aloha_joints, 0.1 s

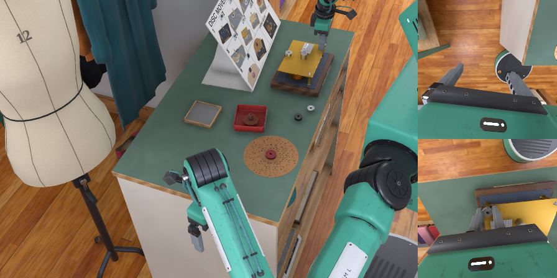R joints 112 70 -116 111 -84 84 24, 512 -404 87, -1 0 -100, -27 96 0, 24. L joints -51 84 79 125 104 -115 33, 348 487 224, 0 0 -100, 0 -100 0, 110. Torso joints 608. Base. Camera -75 965 1209, 44 -52 -73, -82 -57 -9
[-0.885, 1.466, 1.385, 2.181, 1.817, -2.013, 0.568, 1.00, 1.961, 1.226, -2.017, 1.941, -1.470, 1.462, 0.411, 0.21, 0.608, 0.000, 0.000, 0.000]

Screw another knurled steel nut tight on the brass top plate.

[-0.884, 1.467, 1.386, 2.181, 1.817, -2.014, 0.568, 1.00, 1.973, 1.225, -2.030, 1.943, -1.472, 1.454, 0.849, 0.00, 0.607, 0.000, 0.000, 0.000]
